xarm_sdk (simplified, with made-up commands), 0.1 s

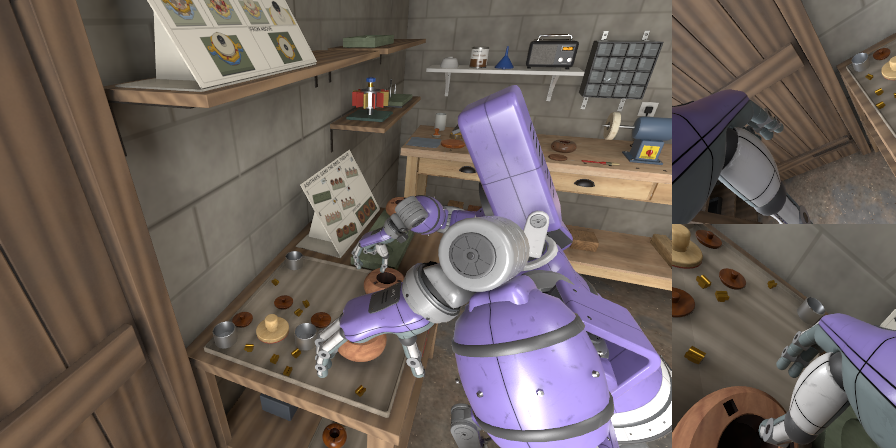R 443 -224 939, 0 1 -100, 99 -17 0, 56, tips 15 11 124, 24 82 126, 6 82 125, -10 40 66. L 369 350 1202, 0 0 -100, -100 0 0, 96, tips 15 12 123, 21 -106 124, 4 -106 125, -13 -107 122. Base. Camera 336 680 1592, 20 -85 -49, -98 -22 -2
right.set_servo_cartesian([443.1, -223.8, 939.3, 180.0, -0.4, 80.3])
right.set_gripper_position(495)
right.move_thumb(15.1, 11.4, 124.0)
right.move_index(23.7, 82.5, 125.6)
right.move_middle(6.2, 82.2, 125.1)
right.move_ring(-10.2, 40.5, 65.9)
left.set_servo_cartesian([369.5, 350.1, 1202.2, 180.0, 0.0, -90.0])
left.set_gripper_position(850)
left.move_thumb(15.0, 12.0, 123.1)
left.move_index(21.1, -105.7, 124.2)
left.move_middle(4.0, -106.2, 125.3)
left.move_ring(-12.5, -106.9, 121.5)
base.move(0.0, 0.0, 0.0)

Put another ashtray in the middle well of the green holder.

right.set_servo_cartesian([442.9, -223.7, 915.4, 180.1, -0.4, 80.3])
right.set_gripper_position(497)
right.move_thumb(15.1, 11.5, 124.0)
right.move_index(23.6, 82.1, 125.6)
right.move_middle(6.2, 81.9, 125.2)
left.set_servo_cartesian([369.6, 350.2, 1202.2, 180.0, 0.0, -90.0])
base.move(0.1, 0.0, 0.0)
